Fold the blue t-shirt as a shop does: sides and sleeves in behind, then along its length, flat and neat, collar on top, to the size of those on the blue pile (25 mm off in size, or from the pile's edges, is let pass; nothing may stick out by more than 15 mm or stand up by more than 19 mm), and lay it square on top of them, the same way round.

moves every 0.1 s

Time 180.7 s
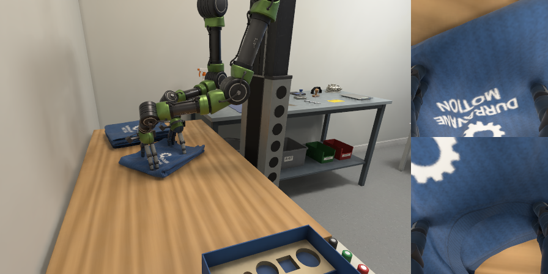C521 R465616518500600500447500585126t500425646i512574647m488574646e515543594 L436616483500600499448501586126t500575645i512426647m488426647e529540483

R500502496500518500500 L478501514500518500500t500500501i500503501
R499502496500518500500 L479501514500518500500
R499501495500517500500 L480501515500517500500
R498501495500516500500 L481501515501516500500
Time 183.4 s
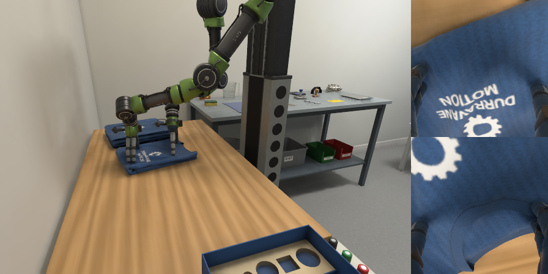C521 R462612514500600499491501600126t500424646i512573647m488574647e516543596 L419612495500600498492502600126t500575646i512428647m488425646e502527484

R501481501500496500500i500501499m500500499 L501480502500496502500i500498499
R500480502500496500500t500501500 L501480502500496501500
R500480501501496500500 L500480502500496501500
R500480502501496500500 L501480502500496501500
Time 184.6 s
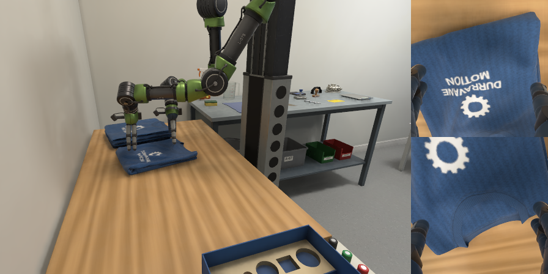C521 R461599515500600501481499598126t500425646i512574646m488574646e516543596 L419599497497600498482501598126t500575646i512426646m488426646e509532485

hold
L501499499
R501500499 L501499498500499501500 B500500499
R501500498499499500500 L502499497 B500500497
R502500497 L503499496 B500500495
R503499496500498500500 L504499495500498500500 B500501494
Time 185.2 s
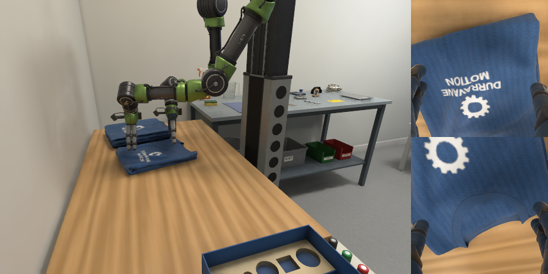C521 R461599515500600500481500598126t500425646i512574646m488574646e517543596 L419599497497600498482501598126t500575646i512426646m488426646e510532485

R503499495500498501500 L504499493 B501501492
R503499494500498501500 L505499491500497500500 B501501491
R504500493500497500500 L505500489500497500500 B501501489
R504500492500497500500 L506500487500497500500 B500501488
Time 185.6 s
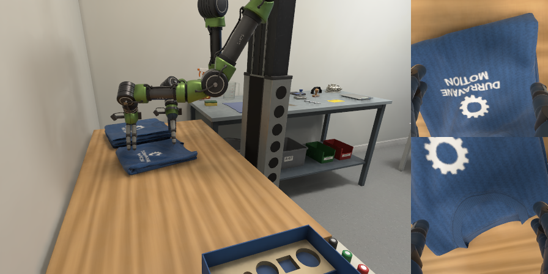C521 R461599515500600500482500598126t500425646i512574646m488574646e517543596 L418599497497600498482501598126t500575646i512426646m488426646e509533485

R505499491500496500500 L507499486500497500500 B500501487
R505499491500496500500 L508499484500496500500 B500501486
R506499490500496500500 L509499484500496500500 B501502484
R506500489500496500500 L509499482500495500500 B501502483
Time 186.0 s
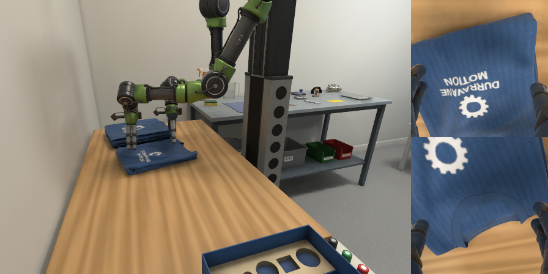C521 R461599516500600500481500598126t500425646i512574646m488574646e518543595 L419599497497600499482501598126t500575646i512426646m488426646e510534485

R506500487500495500500 L509500480500495500500 B501502482
R506500486500495500500 L510500479500495500500 B501502480
R507499486500494500500 L511500478500495500500 B501502479
R508499486500494500500 L511499477500494500500 B501502479
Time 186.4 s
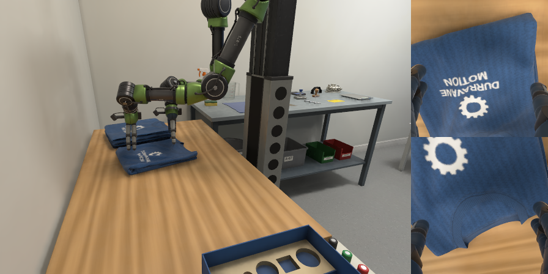C521 R461599515500600501482499598126t500425646i512574646m488574646e518543594 L418599498497600499482501598126t500575646i512426646m488426646e510535484

R508500486500494500500 L512499477500494500500 B501502478
R508500485500494500500 L512499476499494500500 B501503477
R508499484499494500500 L512499475499494500500 B501503476
R508499483499494500500 L513500473499493500500 B502502476
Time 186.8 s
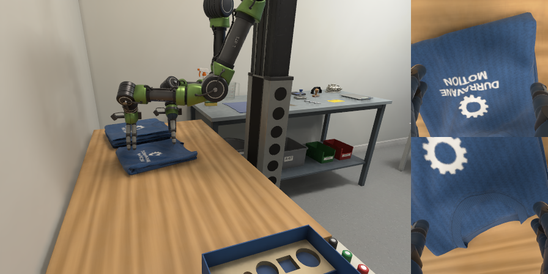C521 R461599516500600501482499598126t500425646i512574646m488574646e519544593 L418599498497600498482501598126t500575646i512426646m488426646e510537484

R509500483500493500500 L513500473500493500500 B502502475
R508500483500493500500 L513500473500493500500 B501503475
R508499483500493500500 L513500473500493500500 B501503474
R509499482500493500500 L514499472500493500500 B501502474
